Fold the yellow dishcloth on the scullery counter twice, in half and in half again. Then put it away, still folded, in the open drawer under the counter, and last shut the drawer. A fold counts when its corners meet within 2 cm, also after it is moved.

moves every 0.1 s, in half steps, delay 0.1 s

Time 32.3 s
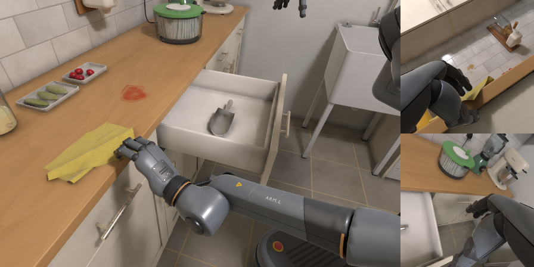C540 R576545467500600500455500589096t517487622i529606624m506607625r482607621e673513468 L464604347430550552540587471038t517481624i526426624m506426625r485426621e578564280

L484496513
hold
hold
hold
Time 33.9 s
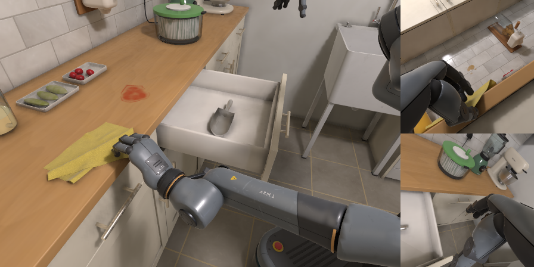C540 R576545467500600500455500589096t517487622i529606624m506607625r482607621e673513468 L462601348430550552541587471020t517476624i525438624m506441625r486441621e577565280

Li500504500m500506500r501506500
Li500504500
Li500504500
Li500505500m500503500r500503500
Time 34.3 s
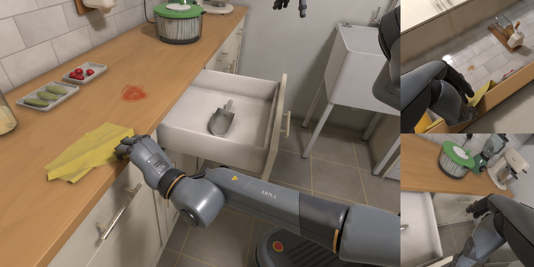C540 R576545467500600500455500589096t517487622i529606624m506607625r482607621e673513468 L462601348430550552541587471014t517476624i524442625m506448625r487448621e577565280

Li500505500m500505500r500504500
Li500505500
Li500505500
Lt500494499i500502499m500503498
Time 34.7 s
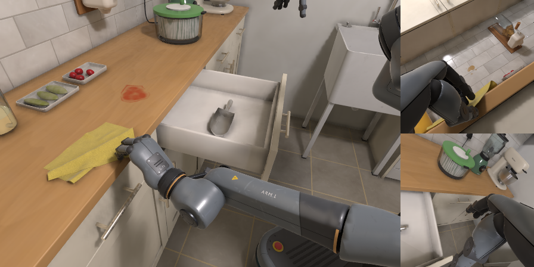C540 R576545467500600500455500589096t517487622i529606624m506607625r482607621e673513468 L462601348430550552540587471010t517476624i524448625m506450626r487452621e577565280

Lt500490499i500503499m500504498
Lt501486497i500504498m500505497
L500502500t501487497i500503499m500506497
Li500503499
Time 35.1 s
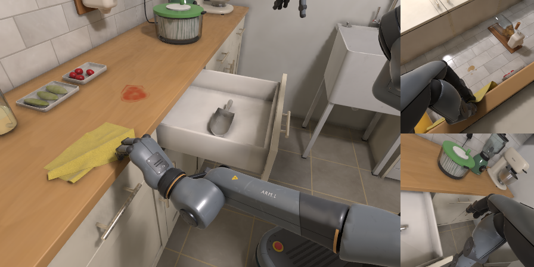C540 R576545467500600500455500589096t517487622i529606624m506607625r482607621e673513468 L462601348430550552540587471000t517468623i523454623m506450626r487452621e577565280

hold
Lt501491498
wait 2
L496492501493500492500t501491498
L492478507487500484500i500505498
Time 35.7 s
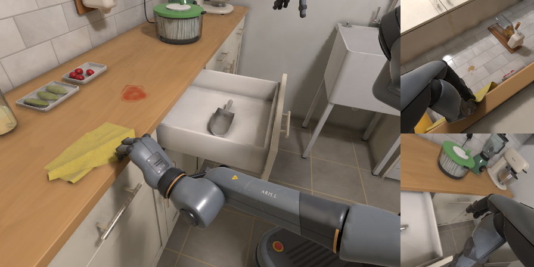C540 R576545467500600500455500589096t517487622i529606624m506607625r482607621e673513468 L462600348430550552540587471000t517466623i524452624m506451625r487452621e577565280

L488466513482502477500
L485460517479502474500t501493498i500504498m500502498
L477456524476504473500t501494498i500503499m500501499
L474464527475502471500m500502499
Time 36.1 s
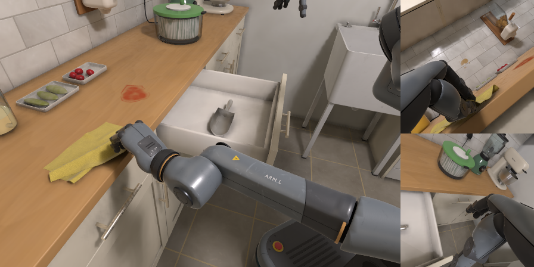C540 R576545467500600500455500589096t517487622i529606624m506607625r482607621e673513468 L460595350440566545553575460000t517466623i524452624m506453624r487452621e579567281

L471468529476502473500t501493498i500505498
L468472532476502473500t501494498i500504498e429508522
L465478536475502471500t501495499i500503499
L462484539477500470500t501496499
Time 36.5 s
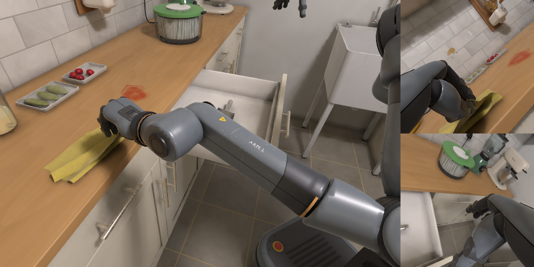C540 R576545467500600500455500589096t517487622i529606624m506607625r482607621e673514468 L454588356457584533566554448000t517466623i524452624m506453624r487452621e568571287

L460490540476500473500t501495499
L463498541476502473500t501494498
L464504538475502471500t501493498i500504498
L465508536478502472500t501492498i500505498
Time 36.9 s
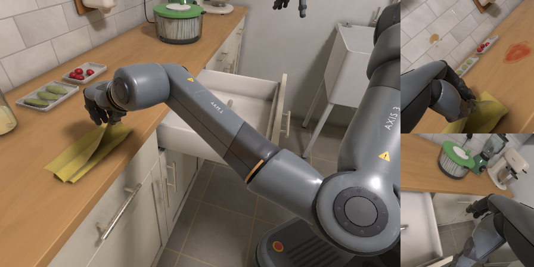C540 R576545467500600500455500589096t517487622i529606624m506607625r482607621e673514468 L447587365477596518574529440000t517466623i524453624m506453624r487452621e547564292

L470516532478502472500t501491498m500503499
L474522527476502473500
L478526522476502473500
L483526516479502474500
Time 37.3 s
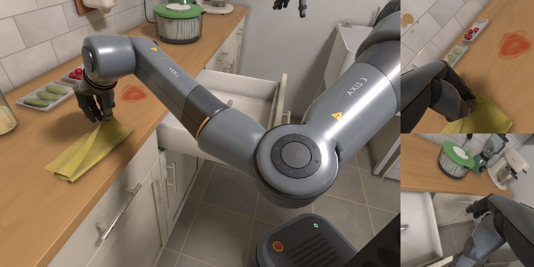C540 R576545467500600500455500589096t517487622i529606624m506607625r482607621e673514468 L441591371499600501577501436000t517465623i524452624m506453625r487452621e530555301

L487524512483500479500
L492516507488500486500
L497508503493500494500t501493498m500503498
L500502500497500499500t501496499i500503499m500502499
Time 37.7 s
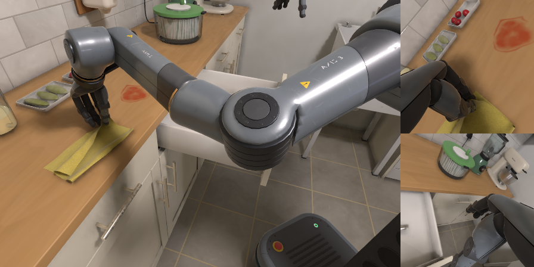C540 R576545468500600500455500589096t517487622i529606624m506607625r482607621e673514468 L438596373515598488575480437000t517465623i524452624m506453625r487452621e521549311

Lt500498499
hold
hold
L511484496m500501499
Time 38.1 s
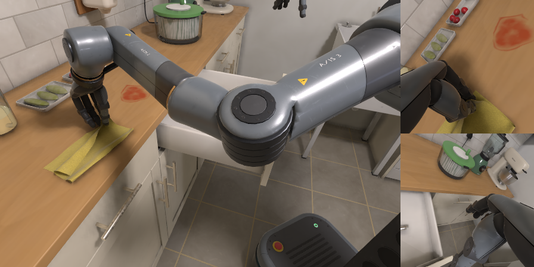C540 R576545467500600500455500589096t517487622i529606624m506607625r482607621e673514468 L438596373516598487575479437000t517466623i524452624m506453625r487452621e520549312

L523468493t501496499
L532464487
L536468483
L536476483
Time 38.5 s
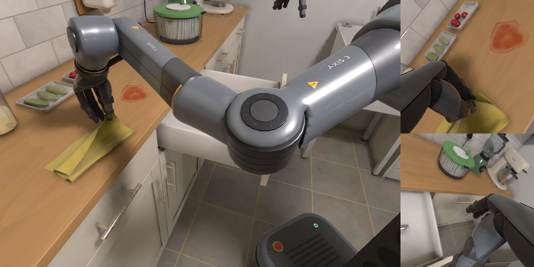C540 R576545467500600500455500589096t517487622i529606624m506607625r482607621e673514468 L443590371515598487575480437000t517466623i524452624m506453624r487452621e522548308

L527484487t501495499i500503499m500502499
L502502499t501494498i500504498
L479518513t501496499i500502499m500501499
L469528519
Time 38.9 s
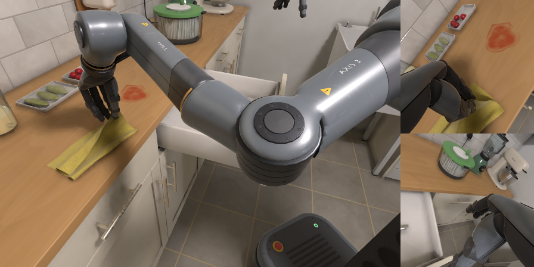C540 R576545467500600500455500589096t517487622i529606624m506607625r482607621e673514468 L446588370516598487575480437000t517466623i524452624m506453624r487452621e525548304

R498500501 L468530517
L475530514i500503499
L483526511
L490516506
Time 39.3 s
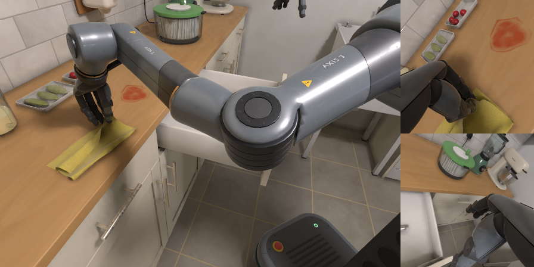C540 R576545467500600500455500589096t517487622i529606624m506607625r482607621e673513468 L440595374516598486575479437000t517465623i524452624m506453624r487452621e521548310

hold
hold
hold
L501500502503500501500t501500500i500499500m500497501r500496501
L501500504504500505500t500514502i502481504m500480504r498481503
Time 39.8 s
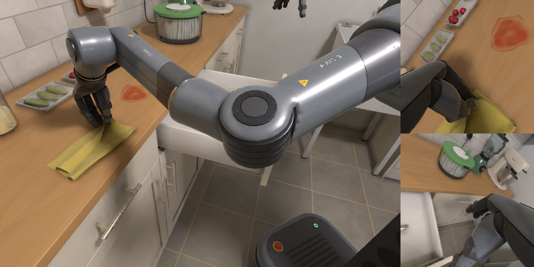C540 R576545467500600500455500589096t517487622i529606624m506607625r482607621e673513468 L439596374516598487575479437000t517465623i524452624m506453624r487452621e521549312

L501500504505500507500t500529501i503464502m500463502r497463502
L501500504507500508500t500532500i504462500m500463499r497463499
L498502505511500511500t500522499i502477498m500477497r498477497
L497504503512500513500i501487498m500487498r499490498e516510481
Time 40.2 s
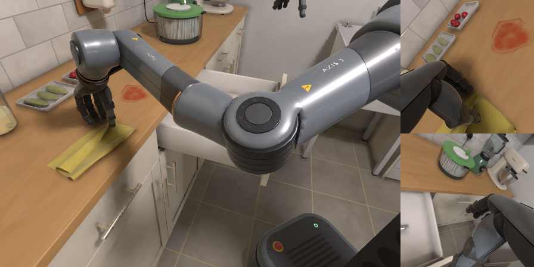C540 R576545467500600500455500589096t517487622i529606624m506607625r482607621e673513468 L439596375512599491576485436053t517489625i526421627m506420627r484419624e522551310

L496502506513500516500r499494499
L495502509514500518500
L491504514516500517500
L486500519515500516500
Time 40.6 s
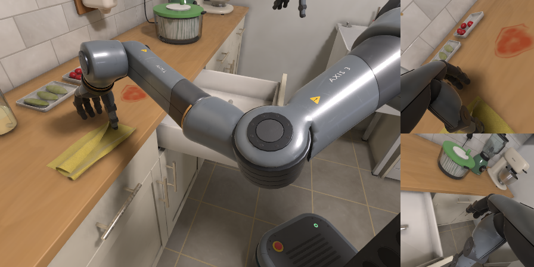C540 R576545467500600500455500589096t517487622i529606624m506607625r482607621e673513468 L438597377500600500576500436076t517500624i528408625m506407625r483407621e526554306

L491478510512500513500
L499458496507502508500
L503460480501514504500
L504476468496526500500
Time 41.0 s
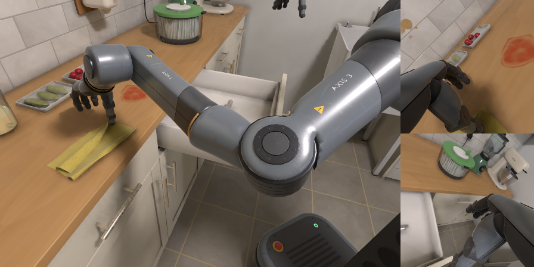C540 R576545468500600500455500589096t517487622i529606624m506607625r482607621e673513468 L435593379491599509575513436076t517500624i528408625m506407625r483407621e528556305

L502490462495534498500
L500494461495536498500
L500496461495534498500
L501494461495534498500
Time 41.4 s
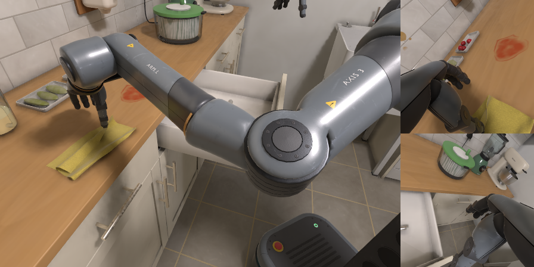C540 R576545467500600500455500589096t517487622i529606624m506607625r482607621e673513468 L436590371493599507559510420076t517500624i528408625m506407625r483407621e528552302

L501494461494536496500
L501494459494536496500
L499496460493536499500
L500498461493534499500
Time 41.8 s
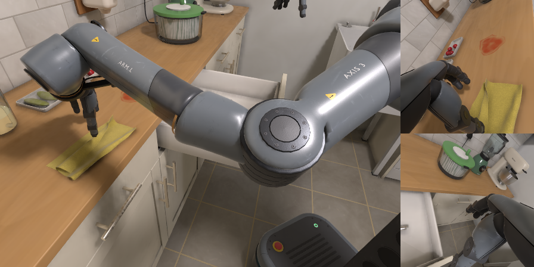C540 R576545467500600500455500589096t517487622i529606624m506607625r482607621e673513468 L437589362497600505536506407076t517500624i528408625m506407625r483407621e525548303

L500502463495534498500
L502506467495532498500
L501516471495524498500
L501526476497516499500
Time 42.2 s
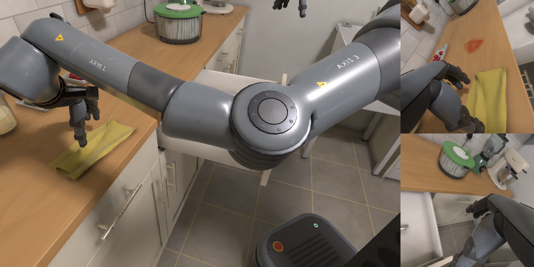C540 R576545467500600500455500589096t517487622i529606624m506607625r482607621e673513468 L437589354499600502511502401076t517500624i528408625m506407625r483407621e521545307

L500520485497510499500
hold
hold
hold
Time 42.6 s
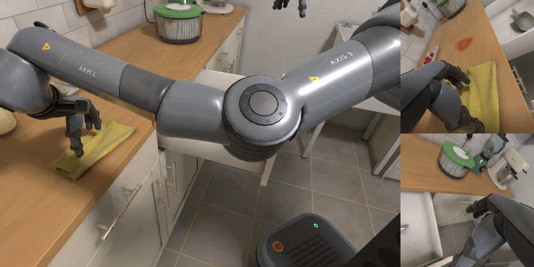C540 R576545467500600500455500589096t517487622i529606624m506607625r482607621e673513468 L437593351500600500502500400076t517500624i528408625m506407625r483407621e520545310

L508498525504498500500
L516496552509498501500
L525496572511500500500e509514494
L530494585511500500500
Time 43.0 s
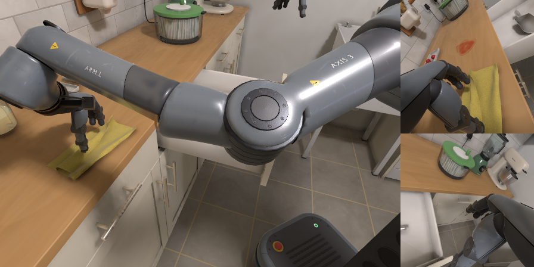C540 R576545467500600500455500589096t517487622i529606624m506607625r482607621e673513468 L439592357500600503503503400076t517500624i528408625m506407625r483407621e521547309

L531494589513500499500
L527498584513500501500
L515518565511500500500
L502534542
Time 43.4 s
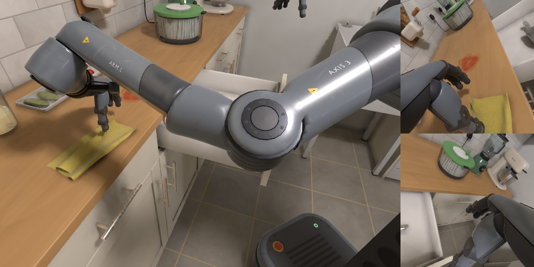C540 R576545467500600500455500589096t517487622i529606624m506607625r482607621e673513468 L444591375500599511503511401076t517500624i528408625m506407625r483407621e522550310

R500500500 L480530519
L461516505
L452504493
L454500482501500502500
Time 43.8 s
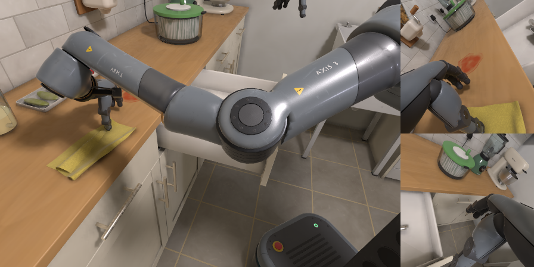C540 R576545467500600500455500589096t517487622i529606624m506607625r482607621e673513468 L441597381500599514503514401076t517500624i528408625m506407625r483407621e519552317

L461498468
L468498459
L471498454
L473500453
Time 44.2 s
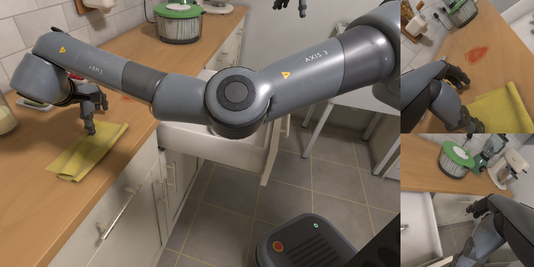C540 R576545467500600500455500589096t517487622i529606624m506607625r482607621e673513468 L432597375500599514503514401076t517500624i528408625m506407625r483407621e515548325

L473500455
L476498456
L488498470
L499500487
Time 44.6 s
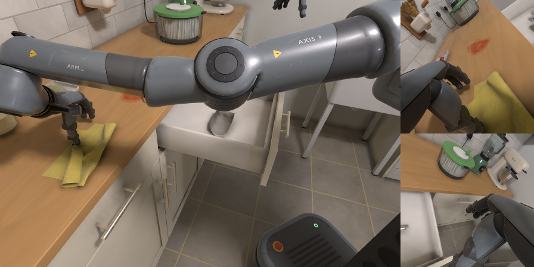C540 R576545467500600500455500589096t517487622i529606624m506607625r482607621e673513468 L427597365500599515503515401076t517500624i528408625m506407625r483407621e510539335

hold
hold
hold
hold
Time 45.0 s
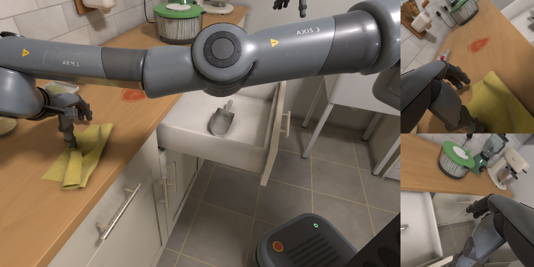C540 R576545467500600500455500589096t517487622i529606624m506607625r482607621e673513468 L427597364500599514503514401076t517500624i528408625m506407625r483407621e510537337

hold
hold
hold
L503484503t500494500i500504500m500505500r500505500
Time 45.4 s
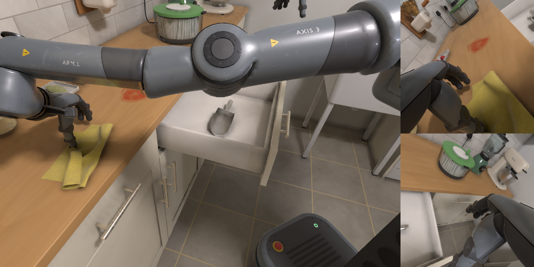C540 R576545467500600500455500589096t517487622i529606624m506607625r482607621e673513468 L427597364500599514503514401076t517500624i528408625m506407625r483407621e510537337

L510466509t500489500i499510500m500511500r501510500
L514458503500496500500t500488500i499510500m500512500r501511500
L511458496500490500500t500498500i500499500m500500499r500505500
L507472495499480498500t500494500i500502500m500501500r500506500
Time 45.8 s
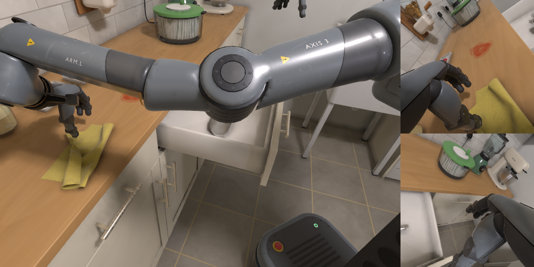C540 R576545467500600500455500589096t517487622i529606624m506607625r482607621e673513468 L428591364499599513505513401056t517489624i527417625m506418625r484417621e513542326

L504488499497472497500t500498500i500504500m500503500r500503500
L502498499497468497500t500497500i500503500m500505500
L501498497497466497500t500501500i500499500m500501500
L503498497497466497500t500495500i500502500m500501500e522504457
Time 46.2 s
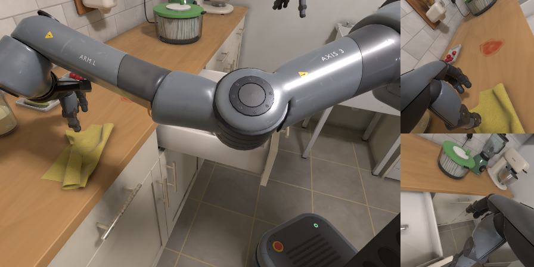C540 R576545467500600500455500589096t517487622i529606624m506607625r482607621e673513468 L429588363498599511526511404052t517487624i527418625m506420625r484420621e518545315

L504498499497466497500t500499500i500502500
L502498499497466497500t500498500i500501500
L501500497497466497500t500502500i500501500
L501500497495466498500
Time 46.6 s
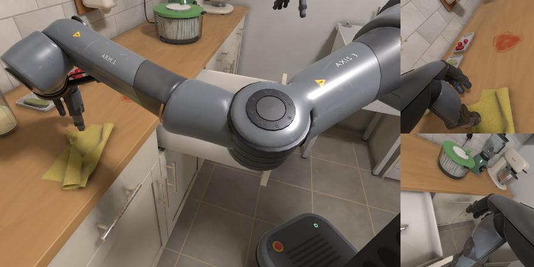C540 R576545467500600500455500589096t517487622i529606624m506607625r482607621e673513468 L429587363498600507550507414049t517485624i527419625m506420625r484420621e522545307

L503498497495466498500
L503498497497466497500
L501498497497466497500e509490484
L501500497497466497500
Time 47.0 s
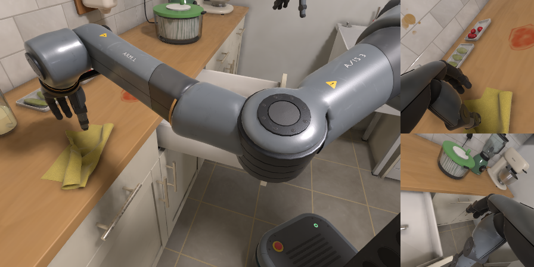C540 R576545467500600500455500589096t517487622i529606624m506607625r482607621e673513468 L429587362499600503571503430050t517487624i527420625m506420625r484420621e525545302

L501500497495468498500
L501498497497472499500
L501498497497480499500
L502500499497488499500
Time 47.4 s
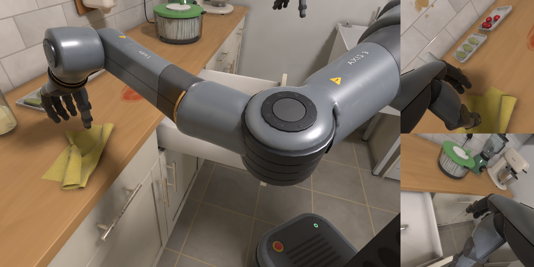C540 R576545467500600500455500589096t517487622i529606624m506607625r482607621e673513468 L429586361499600501585501447050t517487624i527420625m506420625r484420621e525543300

L500500500500496500500
hold
hold
L496502500499492498500t500498500i500503500m500502500r500502500
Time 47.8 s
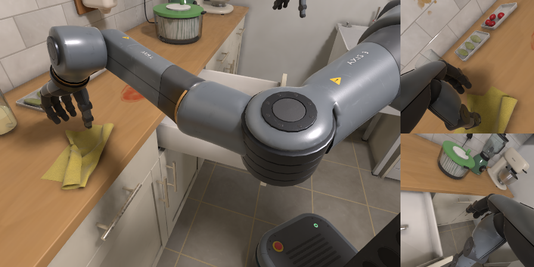C540 R576545467500600500455500589096t517487622i529606624m506607625r482607621e673513468 L429587361500600500586500450050t517487624i527420625m506420625r484420621e525543300

L491506499499482498500i500502500m500501500r500504500
L486508501499474498500t500493499i500504499m500502499
L484510502499470498500t500499500i500501500m500501500
L482510503499468498500t500497500i500503500m500502500
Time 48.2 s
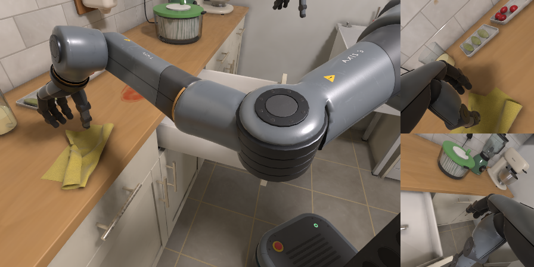C540 R576545467500600500455500589096t517487622i529606624m506607625r482607621e673513468 L427588361501600500593499463044t517483623i526424625m506422624r485423621e524543302

L483510500499468496500t500501500i500501500e487494520
L484510502499470496500t500497500i500502500
L485510500499468498500t500501500i500499500
L487512501499470498500t500501500i500499500
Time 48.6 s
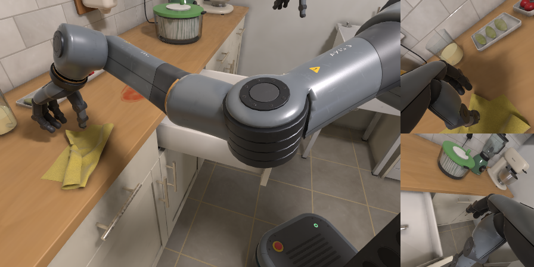C540 R576545467500600500455500589096t517487622i529606624m506607625r482607621e673513468 L424590361504600500599496486041t517482623i526425625m506423624r485424621e521543306

L490514502499472498500t500501500
L492520501499476498500
L494526502501482497500
L498530501501484497500
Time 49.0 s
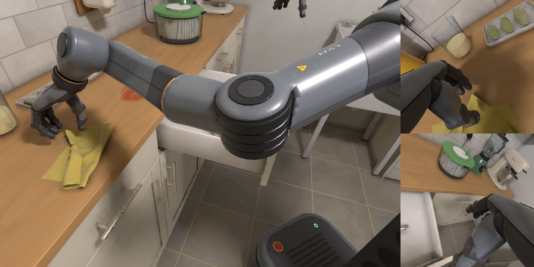C540 R576545467500600500455500589096t517487622i529606624m506607625r482607621e673513468 L421594362506600500600494506043t517483623i526424625m506424624r485424621e519544312

L503528501499486498500
L503518501
hold
hold
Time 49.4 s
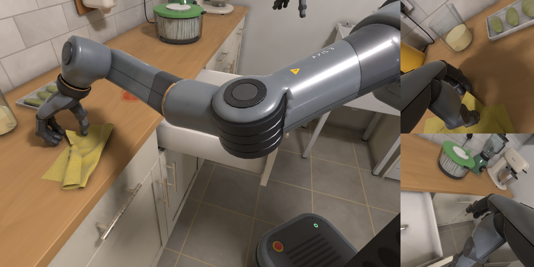C540 R576545467500600500455500589096t517487622i529606624m506607625r482607621e673513468 L421599362507600501599493513043t517483623i526424625m506424624r485424621e519547314

hold
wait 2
Lt500495500i500505500m500505500r500506500
hold
L500500500i500505500m500505500r501506500
